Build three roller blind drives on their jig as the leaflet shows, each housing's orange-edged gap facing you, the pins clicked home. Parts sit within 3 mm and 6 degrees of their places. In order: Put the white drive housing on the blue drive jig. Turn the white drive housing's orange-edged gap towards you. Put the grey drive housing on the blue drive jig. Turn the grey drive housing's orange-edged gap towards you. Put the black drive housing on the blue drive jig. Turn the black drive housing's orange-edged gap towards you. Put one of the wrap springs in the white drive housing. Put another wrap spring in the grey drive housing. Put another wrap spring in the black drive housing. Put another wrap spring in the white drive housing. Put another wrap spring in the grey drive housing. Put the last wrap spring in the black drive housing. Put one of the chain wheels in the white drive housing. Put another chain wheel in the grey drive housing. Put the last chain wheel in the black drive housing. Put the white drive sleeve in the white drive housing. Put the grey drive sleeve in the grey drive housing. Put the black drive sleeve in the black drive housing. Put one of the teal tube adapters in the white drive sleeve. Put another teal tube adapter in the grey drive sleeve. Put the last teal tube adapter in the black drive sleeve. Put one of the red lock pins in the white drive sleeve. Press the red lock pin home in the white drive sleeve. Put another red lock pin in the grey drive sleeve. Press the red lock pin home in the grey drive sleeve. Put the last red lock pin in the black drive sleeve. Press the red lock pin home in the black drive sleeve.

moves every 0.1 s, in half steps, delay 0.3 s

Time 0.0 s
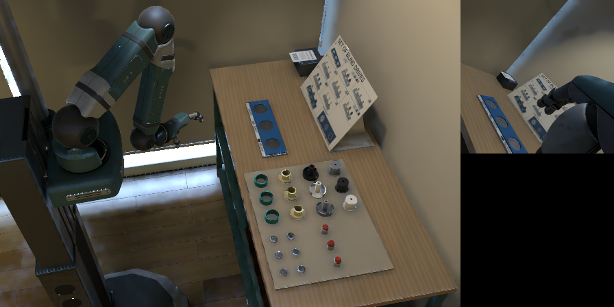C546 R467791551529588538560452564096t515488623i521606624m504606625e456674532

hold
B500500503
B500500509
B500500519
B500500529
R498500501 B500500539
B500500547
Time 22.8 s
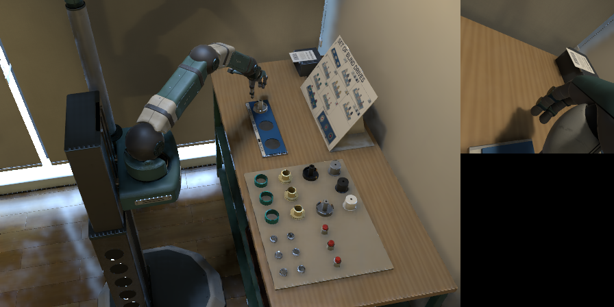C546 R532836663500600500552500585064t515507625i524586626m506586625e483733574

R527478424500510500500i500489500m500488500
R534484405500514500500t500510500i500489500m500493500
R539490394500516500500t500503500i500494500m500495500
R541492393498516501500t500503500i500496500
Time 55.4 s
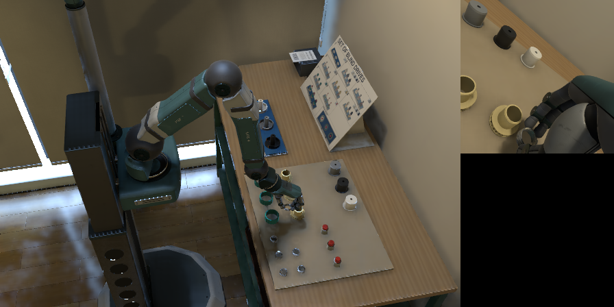C546 R552833508500600500600500501019t515529624i524563625m507562625e499695506

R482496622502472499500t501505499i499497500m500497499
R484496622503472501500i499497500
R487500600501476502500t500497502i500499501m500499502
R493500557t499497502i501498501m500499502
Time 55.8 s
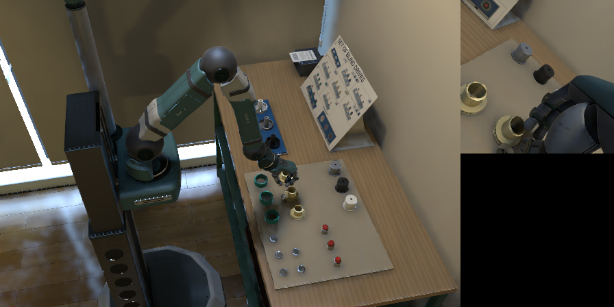C546 R549831532500600499597500522005t515538622i523559624m506557623e496694518

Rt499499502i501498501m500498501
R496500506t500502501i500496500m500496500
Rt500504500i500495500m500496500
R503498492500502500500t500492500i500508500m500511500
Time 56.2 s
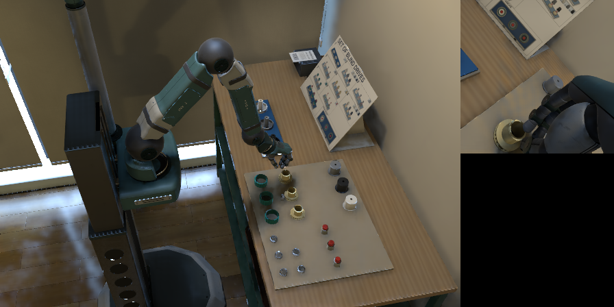C546 R547830548500600499594500535005t515536624i524557625m506555625e494694524

R508490471500506500500t500482500i500517500m500519500
R510488448500514500500i500516500m500518500
R515496421502520499500i500512500m500511500
R518512411500522500500
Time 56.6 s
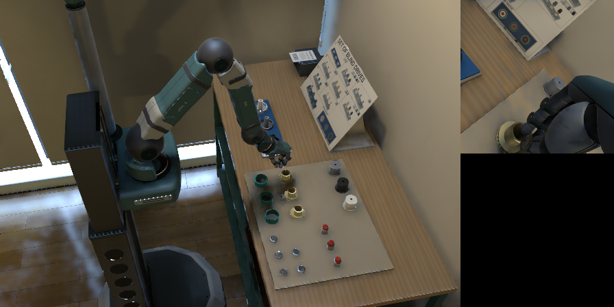C546 R548830547500600500594500534008t515535624i524557626m506558625e494694523

R516534425500518500500
R510546448500512500500
R505542473
R503528487
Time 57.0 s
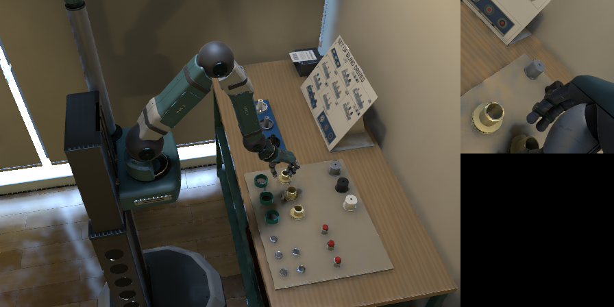C546 R550831532500600500598500521037t515521624i524573626m506573625e498695516

R502514495
hold
R499500498500500500500
hold
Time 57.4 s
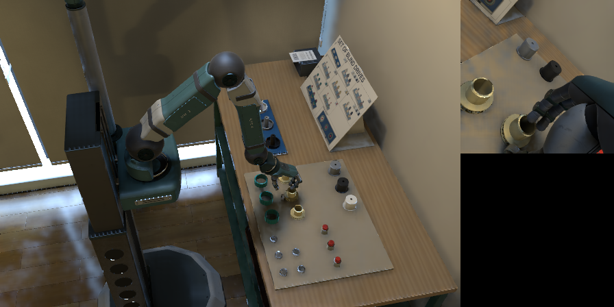C546 R551838527500600500599500517038t515520624i524573626m506573625e503700515

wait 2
Rt508504500i500507500m500502501
Rt534520496i501523499m500515503
Rt550541482i502547489m500547499
Rt543558465i502554478m499566485
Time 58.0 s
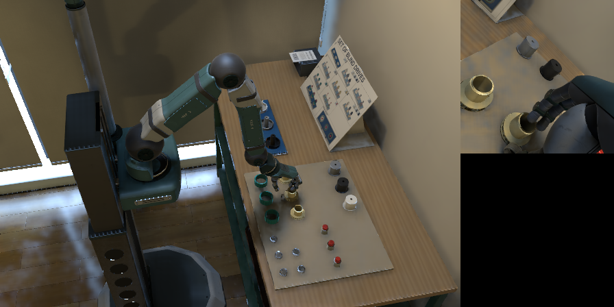C546 R551838527500600500599500517038t517521624i524575626m506574625e503700515

Rt512563456i501544475m498559475
Rt488548464
Rt491521483
Rt494504498i498497503m499500499
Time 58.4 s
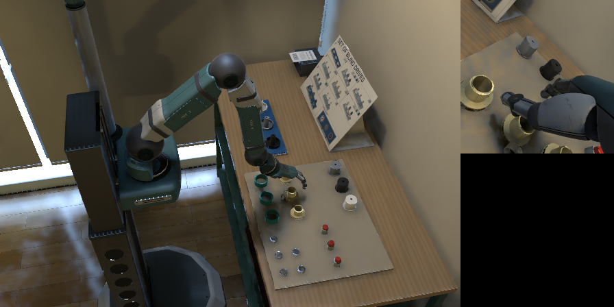C546 R551838527500600500599500517042t573579592i526633607m506639615e503700515

Rt498489508i493472521m499475516
Rt490476513i491439529m499422515
Rt479464510i494422519m501401479
Rt468457498i498439506m502427455
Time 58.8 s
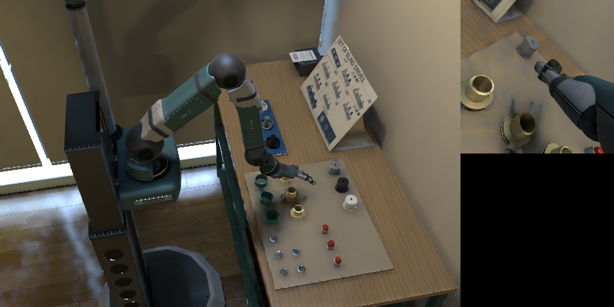C546 R551838527500600500599500517025t560598579i523634607m504644610e503700515

Rt472465493i500469497m502470460
Rt483480494i500488497
Rt492491498i500493498m501498493
Rt496496498m500500495
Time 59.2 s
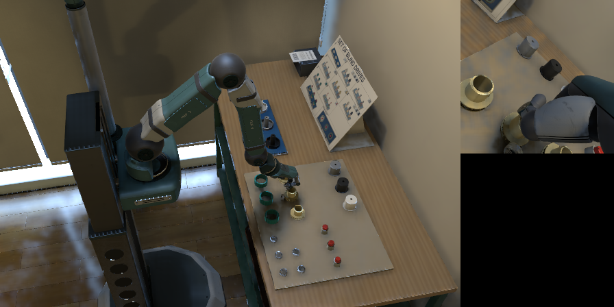C546 R551838527500600500599500517000t530554584i517555626m505545582e503700515

R505502502502500490500
R516506505504500476500t499499499
R521512507506500466500
R521514507506500463500
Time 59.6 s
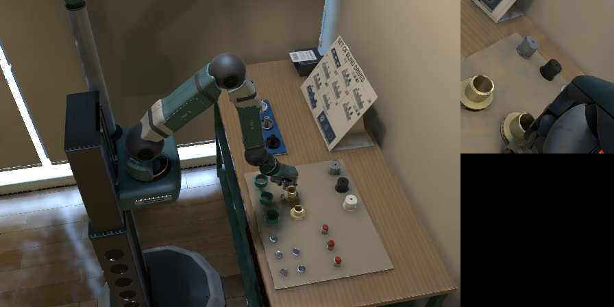C546 R552838527502600500599498517000t521544581i517548625m506544575e503700515

R516512505505500473500
hold
hold
hold
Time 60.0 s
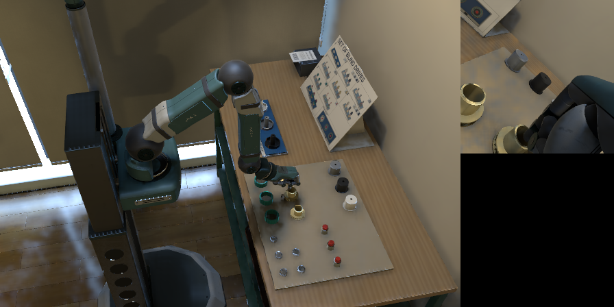C546 R557841529524597504596476517000t521544580i517548625m506544574e509709517

R504504500
R510508502
R509516500
R503522501
R500522500
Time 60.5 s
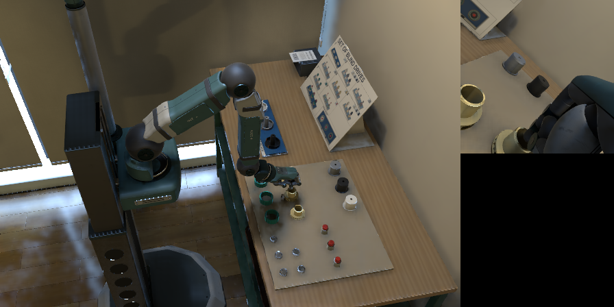C546 R558841529525597505595474517000t521544580i517548625m506544574e510710517

R500518500
R504512500
R507504501
R511500504
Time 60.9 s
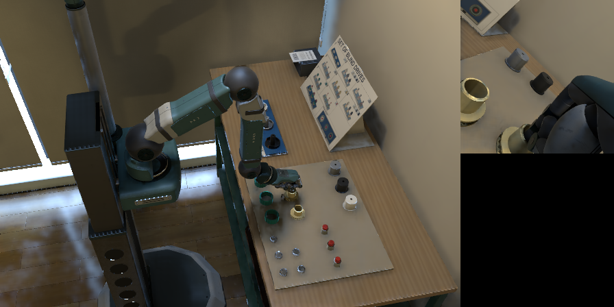C546 R559845529525597505595474517000t521544580i517548625m506544574e513714517

R513500505
R521500505
R525500505
R528500506
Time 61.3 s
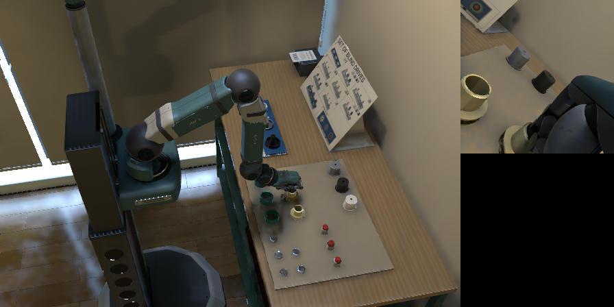C546 R560846530525597505595474517000t521544580i517548624m506544574e513715517

R529500508500498500500
R529500508
R526500507
R521498505
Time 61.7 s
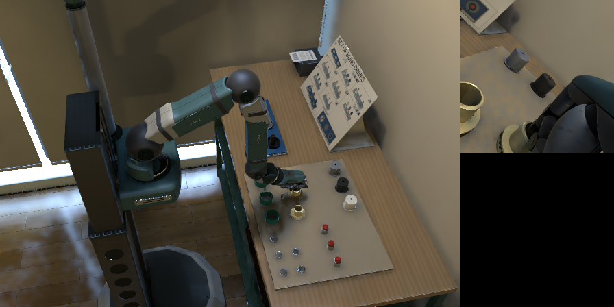C546 R565847531525597505595475517000t521544580i517548624m506544574e513716518

R515498504
R504494500
R495484498i500501500
R495472498499500503500
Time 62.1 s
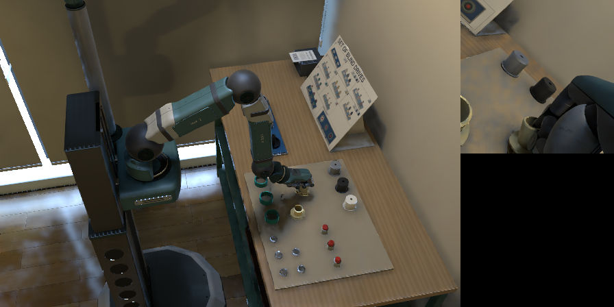C546 R570846532525597505595475517000t521544580i517547624m506544574e514716518

R492464497497500508500
R462466487496502520500i500499500
R429478477495502527500i500498500
R415488473496502529500i500499500
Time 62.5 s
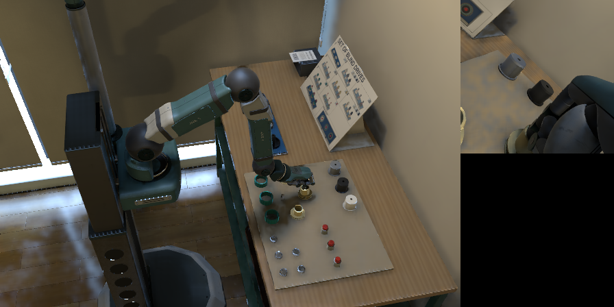C546 R570842532524597504595476518000t521544580i517548624m506544574e511711517

R423498475495502527500i500501500
R446502482498502519500
R468504489498502510500
R487502495i500502501
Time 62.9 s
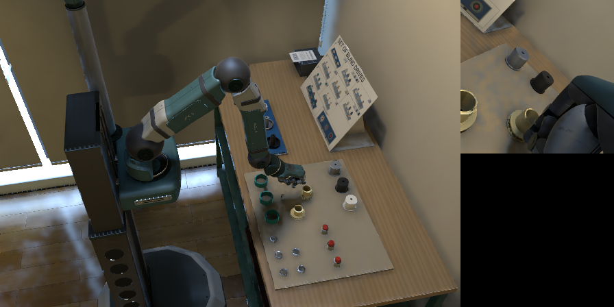C546 R556838528507600501598493516000t521544580i517547624m506544574e504701515

Ri500502501
hold
hold
R491510500
